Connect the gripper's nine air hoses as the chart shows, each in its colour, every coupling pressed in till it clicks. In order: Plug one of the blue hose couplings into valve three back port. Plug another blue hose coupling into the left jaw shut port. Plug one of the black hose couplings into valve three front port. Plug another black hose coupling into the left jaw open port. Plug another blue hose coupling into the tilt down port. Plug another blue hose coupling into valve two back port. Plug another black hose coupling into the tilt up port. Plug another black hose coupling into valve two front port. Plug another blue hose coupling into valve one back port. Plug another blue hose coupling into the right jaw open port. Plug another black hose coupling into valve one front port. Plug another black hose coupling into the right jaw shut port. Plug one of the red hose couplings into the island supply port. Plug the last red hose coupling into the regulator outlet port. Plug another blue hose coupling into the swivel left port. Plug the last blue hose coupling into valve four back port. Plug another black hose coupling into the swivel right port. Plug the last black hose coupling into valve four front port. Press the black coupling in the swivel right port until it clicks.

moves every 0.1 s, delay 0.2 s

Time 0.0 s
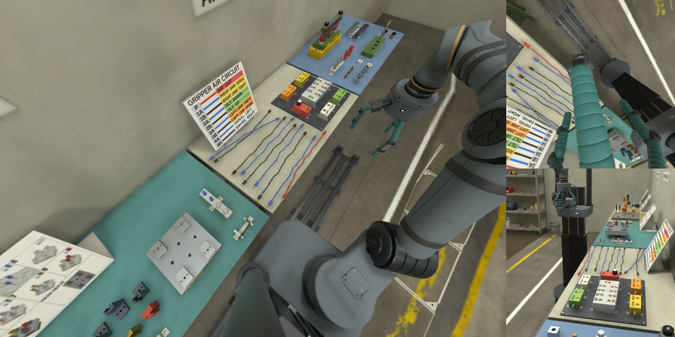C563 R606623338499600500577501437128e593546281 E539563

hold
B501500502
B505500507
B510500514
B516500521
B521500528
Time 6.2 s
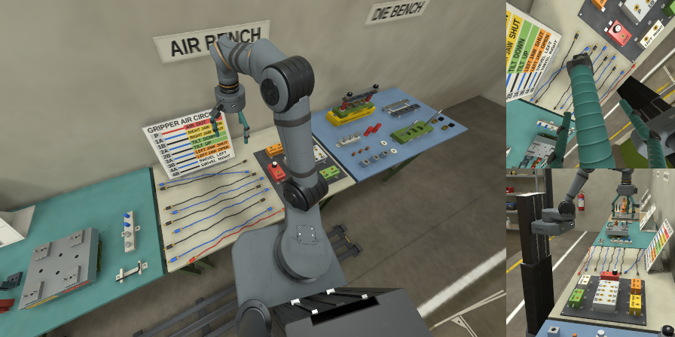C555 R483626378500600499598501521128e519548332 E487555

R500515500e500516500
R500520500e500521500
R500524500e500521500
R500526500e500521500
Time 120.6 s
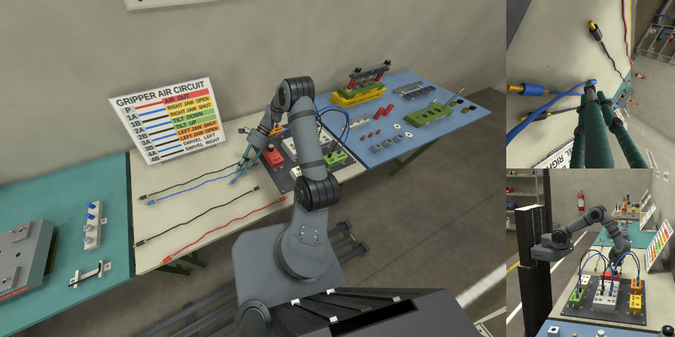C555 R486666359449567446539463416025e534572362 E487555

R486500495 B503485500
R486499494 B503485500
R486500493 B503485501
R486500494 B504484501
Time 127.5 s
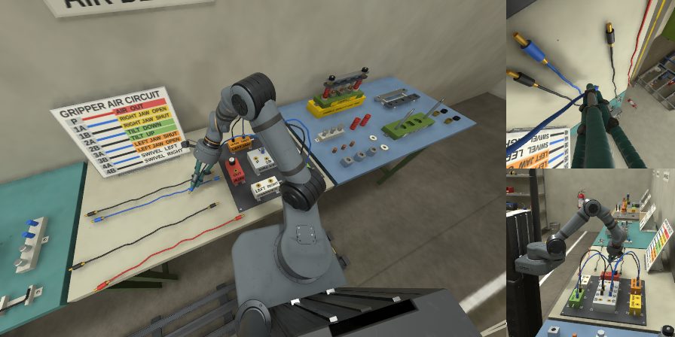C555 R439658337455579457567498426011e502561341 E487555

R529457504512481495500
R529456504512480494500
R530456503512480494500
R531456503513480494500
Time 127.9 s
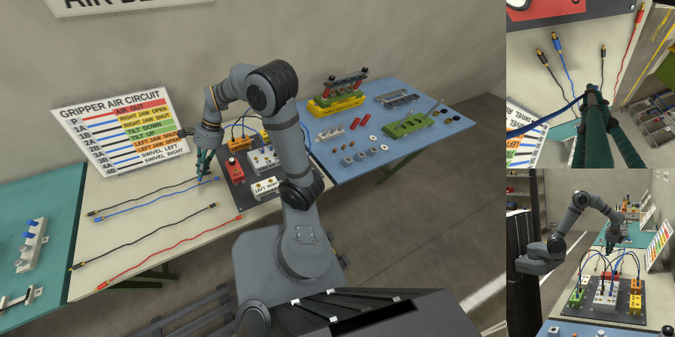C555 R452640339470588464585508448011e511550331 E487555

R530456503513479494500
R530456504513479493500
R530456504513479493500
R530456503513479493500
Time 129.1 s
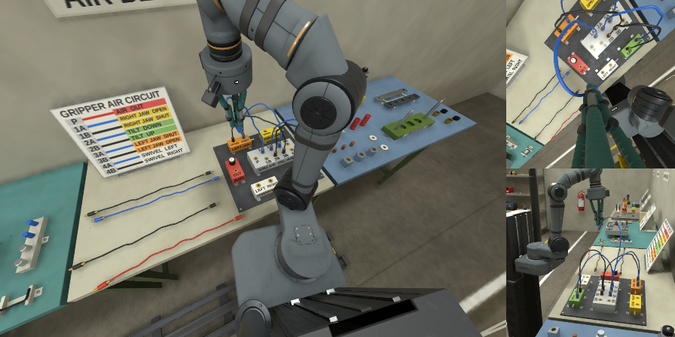C555 R490585346501599514593493536011e532540307 E487555

R539489534507485504500
R537498537505487506500
R533507539504489508500
R530514540502491509500
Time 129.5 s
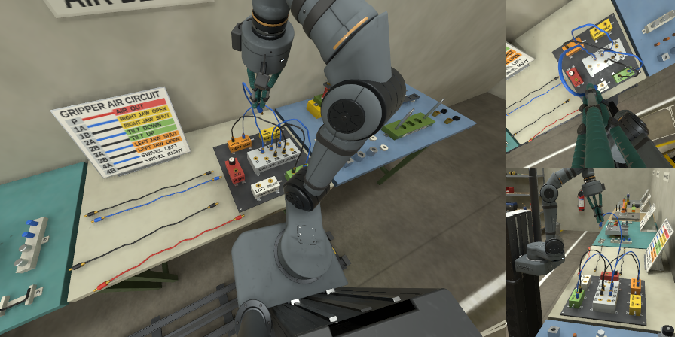C555 R508576359491596527580490560011e543540304 E487555

R527520540500494510500
R525524540499495510500
R524526540499495510500
R524526540498495511500
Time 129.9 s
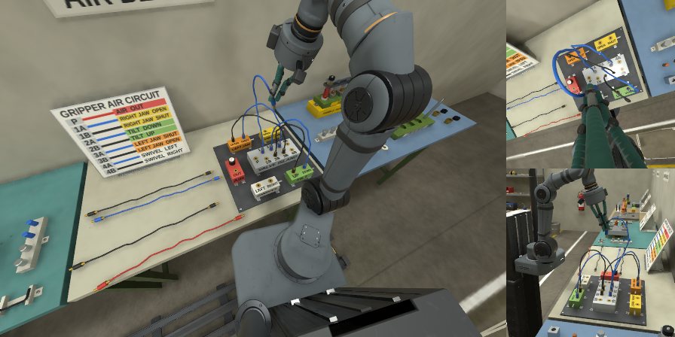C555 R520582376476594526572500569011e552540306 E487555

R523526539498496511500
R523526539498496510500
R523526539498496510500
R523526539498496510500
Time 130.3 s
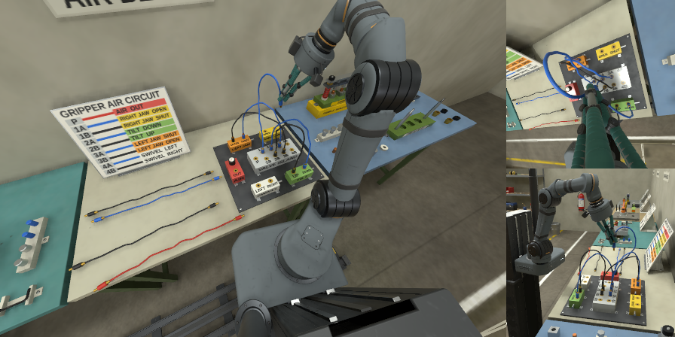C555 R531593393460589520565513574011e559544320 E487555

R523527540498496510500
R521527539498496510500
R514530534498497509500
R505532529498497507500
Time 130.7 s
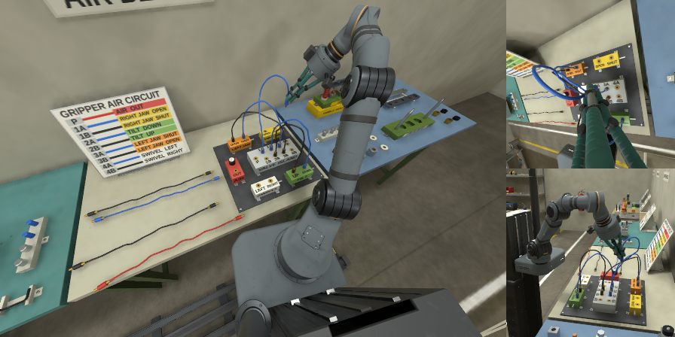C555 R541604410446583513557525578011e569556342 E487555

R494532520499498505500
R484534513
R479533507
R478532504e493498495
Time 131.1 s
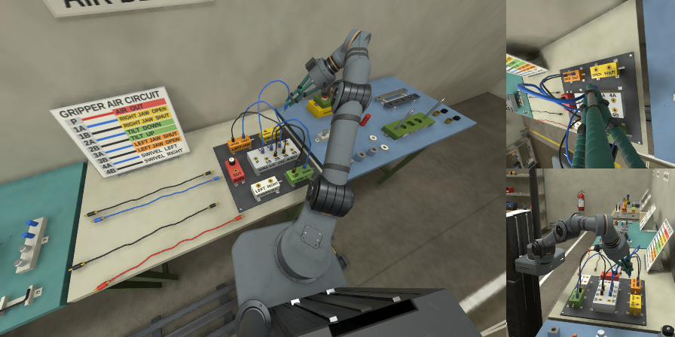C555 R542618420438578508551532580011e574574358 E487555

R476532504e493502497
R476533503e491503499
R476533503
R476532503
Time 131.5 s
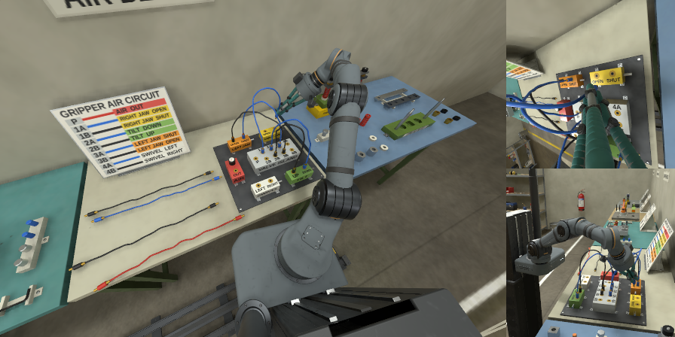C555 R533632423438578509551532580011e571575358 E487555

R478529502
R481525501
R487517501
R492510501
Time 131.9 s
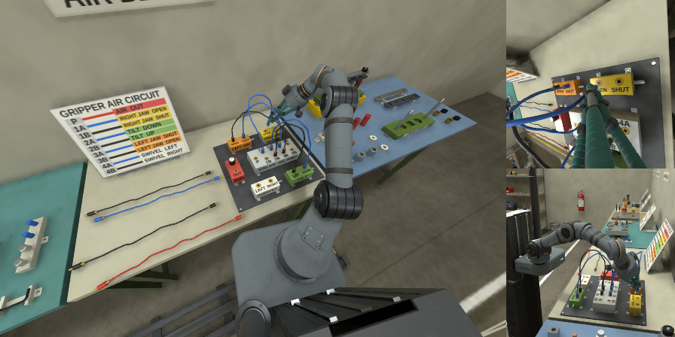C555 R524645424438578509551532580011e567577359 E487555

R497505500
hold
hold
hold
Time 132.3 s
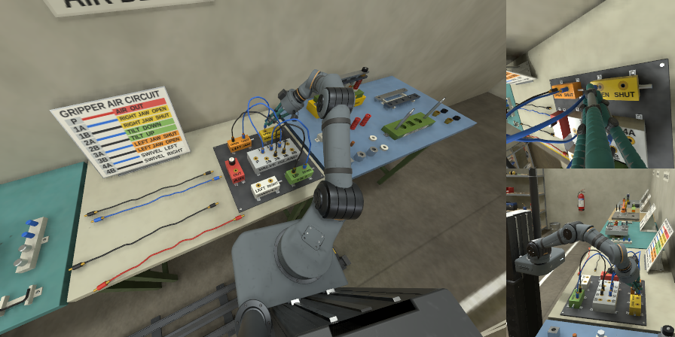C555 R521649424438578509552532580011e565579360 E487555

R499500500
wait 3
R500500499499500497500
R500501498499500494500
R499501498499500493500
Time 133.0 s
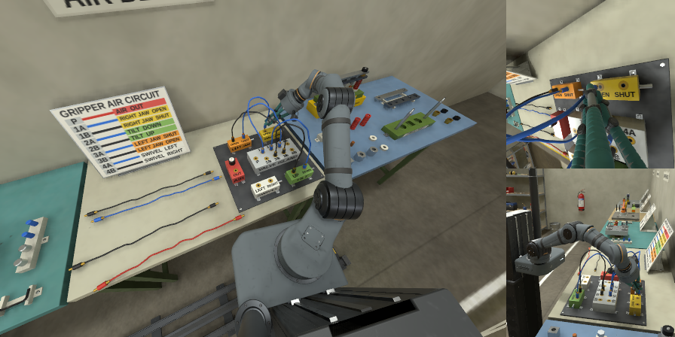C555 R521649424438578509552532580011e565579360 E487555

R499501498498500493500
R500502500
R500505500500500498500
R501507500
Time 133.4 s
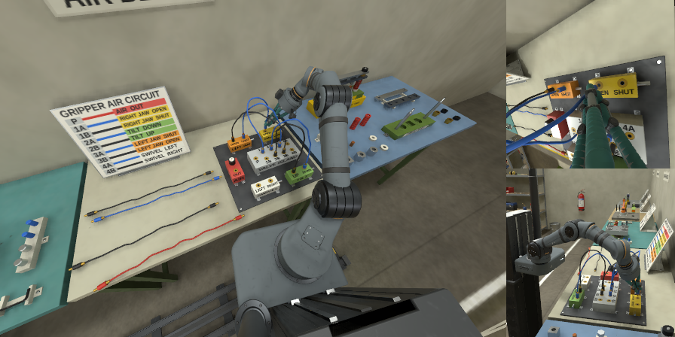C555 R521650423445583507554529579011e561577360 E487555

R500506500
R500507500
R500508500
hold
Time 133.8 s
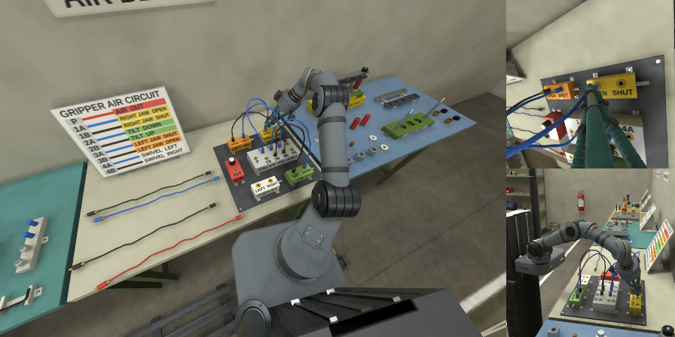C555 R521652423447584507555528579011e560577361 E487555

hold
hold
R499507500
R499511500
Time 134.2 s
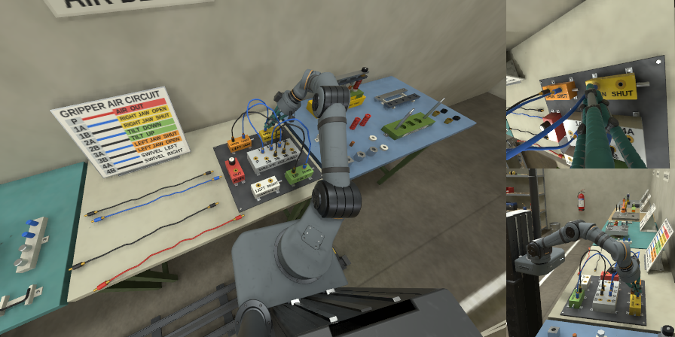C555 R521653424446584508555528579011e561578361 E487555

R498513500
R498514500
R497514500
R497511500
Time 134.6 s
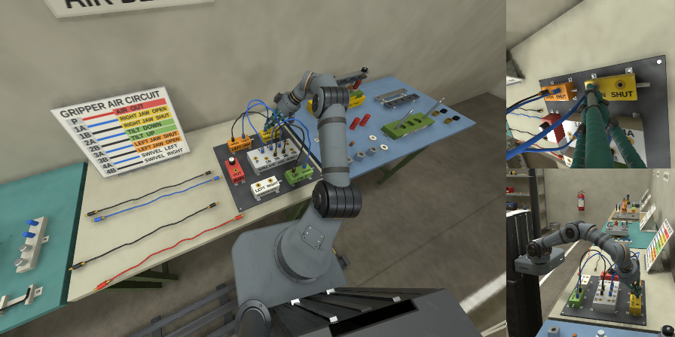C555 R521654424446584508555528579011e561578362 E487555

R499505499
R500501499499499500500
R500500499
hold
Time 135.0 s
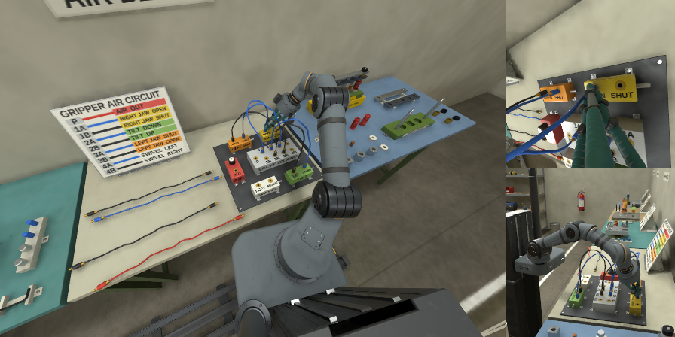C555 R521655424446584508555527579011e561578361 E487555

hold
hold
R499499499
R500498499
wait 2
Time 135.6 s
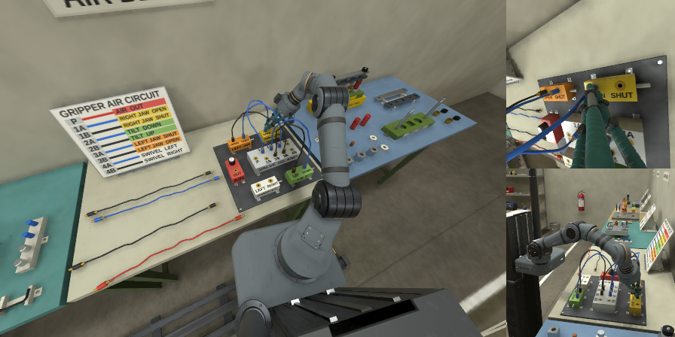C555 R521655423446584507554528579011e561578361 E487555

hold
hold
R500498499500500501514
hold
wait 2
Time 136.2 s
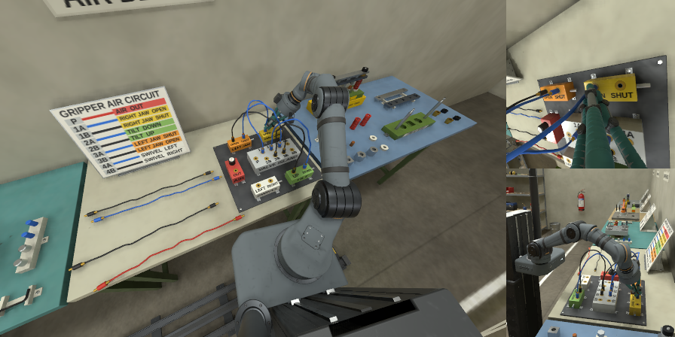C555 R521655423446584507554528579013e561578361 E487555

hold
R500500500
R502497500500500499500
R505492499
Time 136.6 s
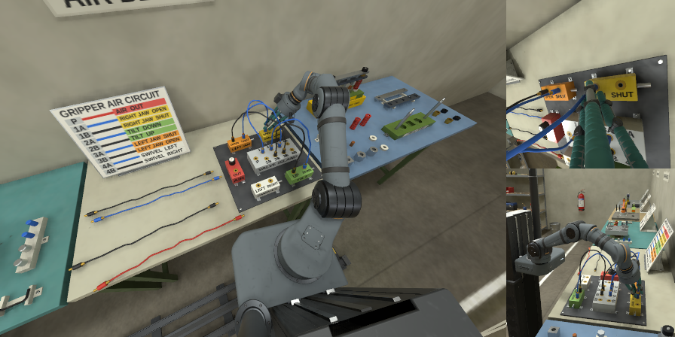C555 R521655423446584507554528579025e561578361 E487555

R510484499500500498500
R517476498501499496500
R521468497501498495500
R523464497500498495500
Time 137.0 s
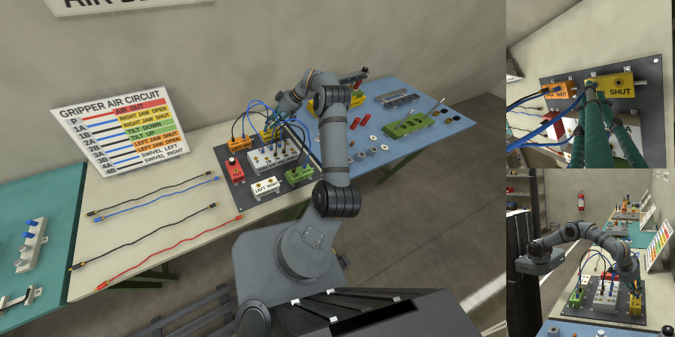C555 R523651423447585507555527579025e562576360 E487555

R525463497500498495500
R525463497500498495500
R523462495500498495500
R520462492501498495500
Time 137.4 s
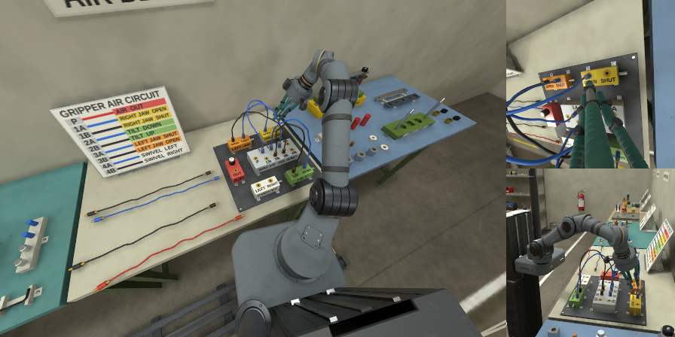C555 R533636422454588507554522581025e563571358 E487555

R513461485502497497500
R504460476503497499500
R496459469504497501500
R491459465505497502500
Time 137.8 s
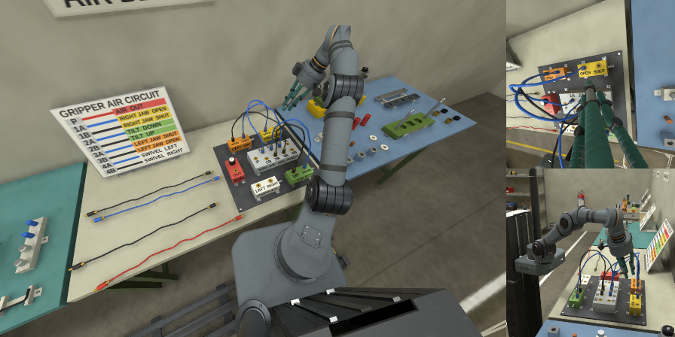C555 R541620418459591508553517583025e564566355 E487555

R487462465505497502500
R482467464504496501500e499477459
R475476464504496498500
R467488465503496495500
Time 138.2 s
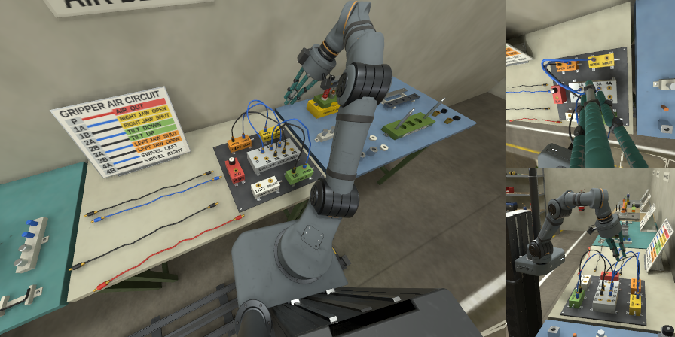C555 R539604406457589513550511586025e564552338 E487555

R459500468503496492500
R455510473502496490500
R455517476501496489500
R456523480500497488500
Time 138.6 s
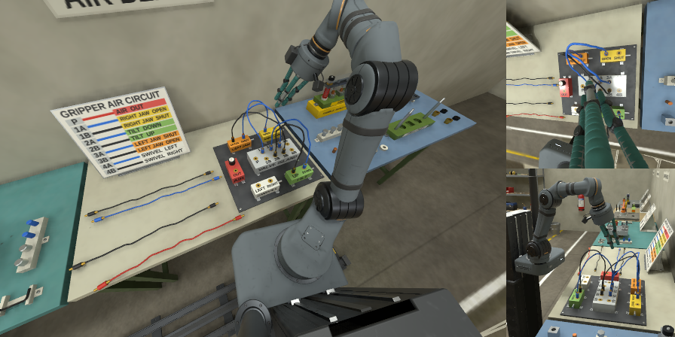C555 R525597390462591518546502589025e559544320 E487555

R456526482500497487500
R456528484501497487500
R457529485501498487500
R457529485500498487500
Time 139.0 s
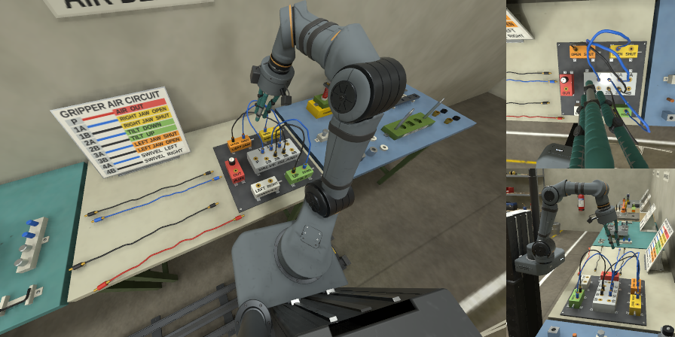C555 R506606380479596517541492591025e548542315 E487555

R457529485500498487500
R458530485501498487500
R458530485501498487500
R458529485501498487500
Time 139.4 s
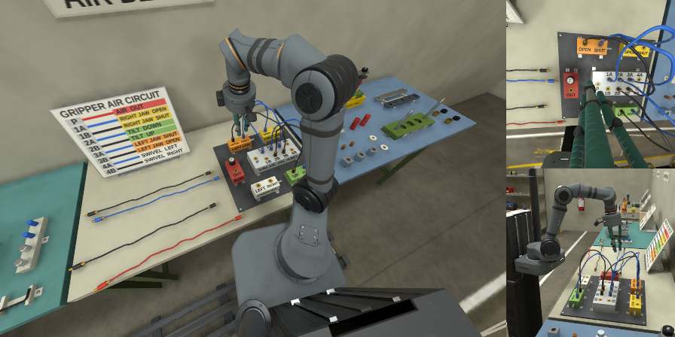C555 R488619374498598518536484592025e531544320 E487555

R458529485501498487500
R458530485500498487500
R459530485500498488500
R458530486501497488500
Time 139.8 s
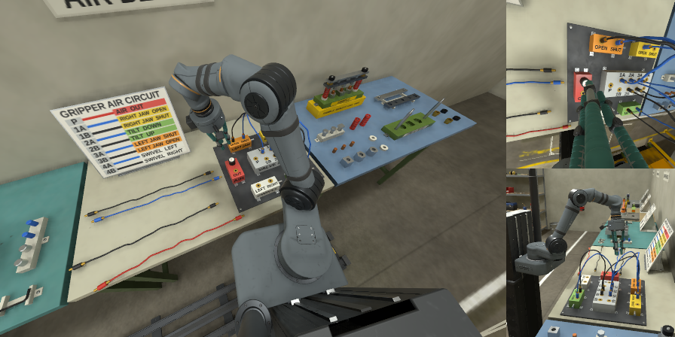C555 R470632368518596519529476593025e506550324 E487555

R458529486501497487500
R458529485501498487500
R459529486502497487500
R462530488502497487500
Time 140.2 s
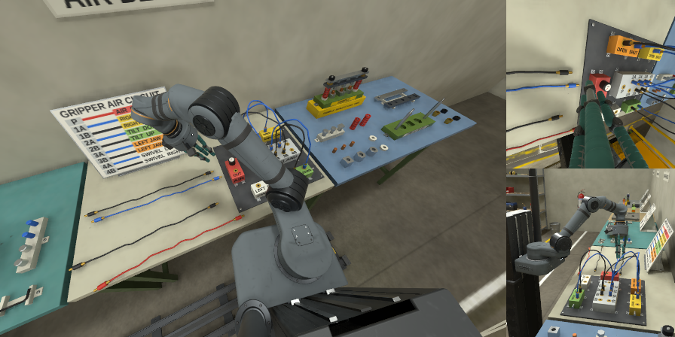C555 R452645362536591520521471594025e477563325 E487555

R471530491502496485500
R483530495503494482500
R494525499503494482500
R502518501503495486500
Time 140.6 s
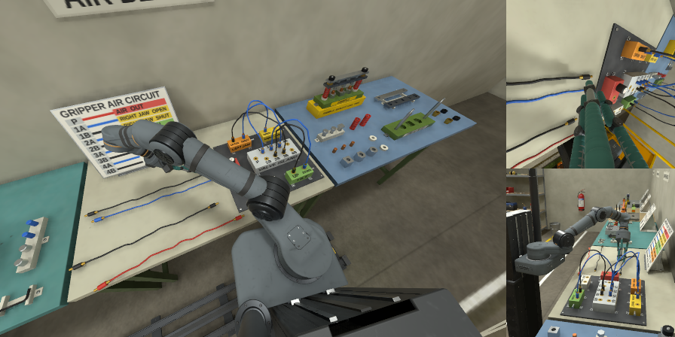C555 R436657356554581523511467594025e449583320 E487555

R504510503502496492500
hold
hold
hold
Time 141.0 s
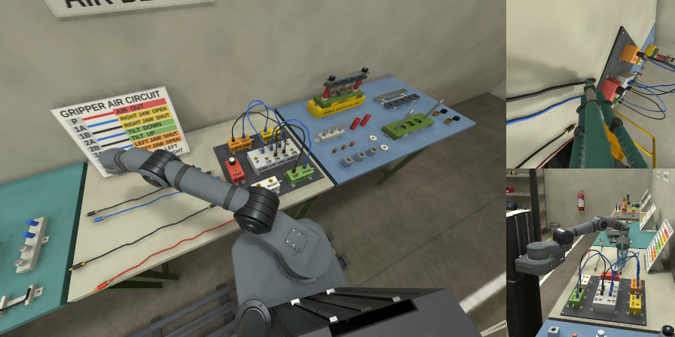C555 R435666356568567529497463593025e438600315 E487555

hold
hold
hold
hold
R505503502500500500495
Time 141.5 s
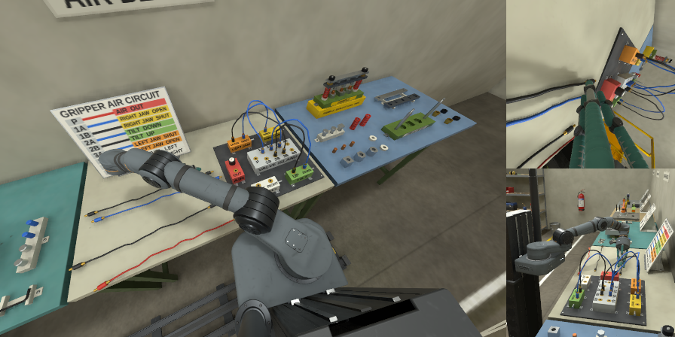C555 R435666356568567530496463593025e438600315 E487555

R510507504
R513510506500501501500
R512511505
R510511504
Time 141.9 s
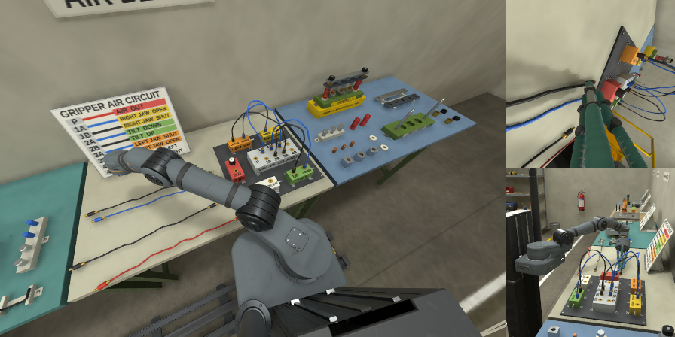C555 R438668357568567530496463593020e439599316 E487555

R507510502
R504508502
R501505501
hold
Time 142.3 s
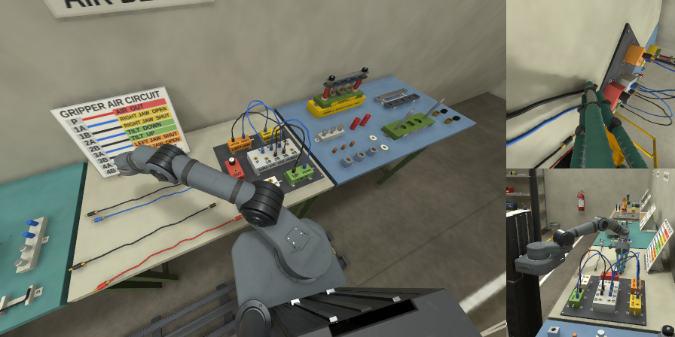C555 R442672359568567529497463593020e442598319 E487555

hold
hold
R500502501500500500480
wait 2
R500501501
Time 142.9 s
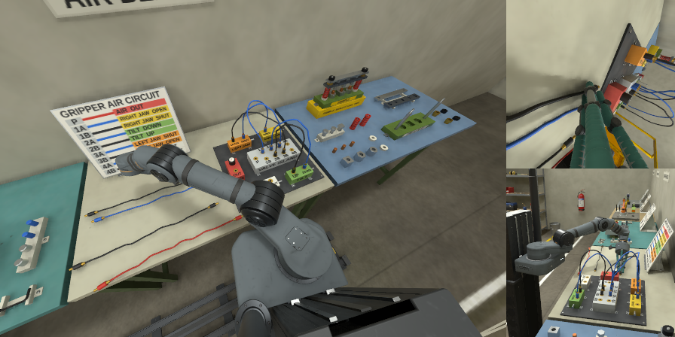C555 R442673359568567529497463593020e442599319 E487555

hold
hold
hold
hold
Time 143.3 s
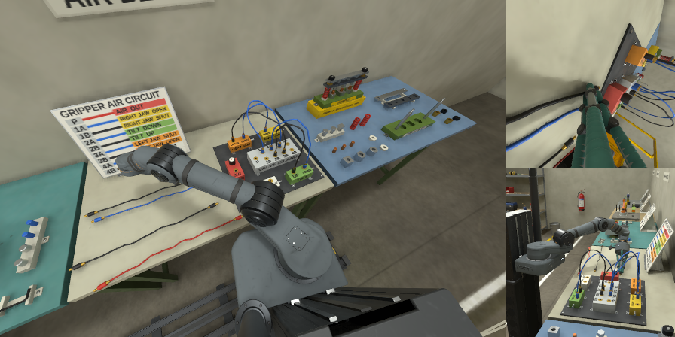C555 R442673359568567529497463593012e442599319 E487555

hold
hold
R502495500501503504500
R504491501502506508500e517482508
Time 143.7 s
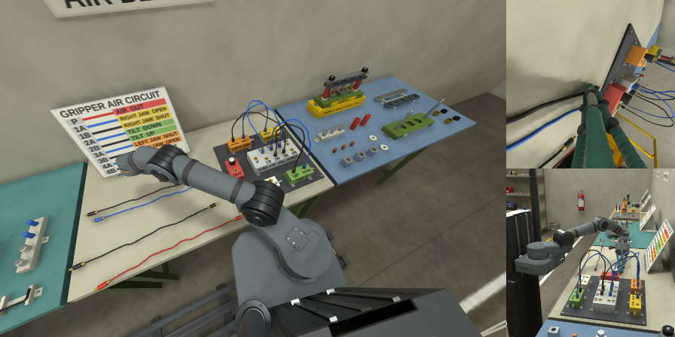C555 R442673359568567529497463593012e442599319 E487555

R507486503503509514500
R510482506505512518500
R510481509505514521500
R509483513505514522500
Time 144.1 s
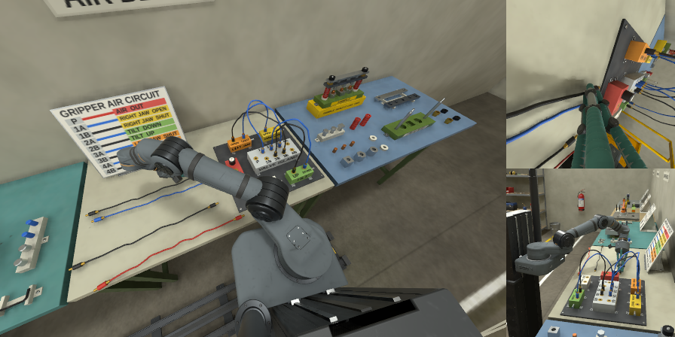C555 R444670360562574527508459591012e449591322 E487555

R508484516506514523500
R508485517506515523500
R508485517506515523500
R508485517506514523500
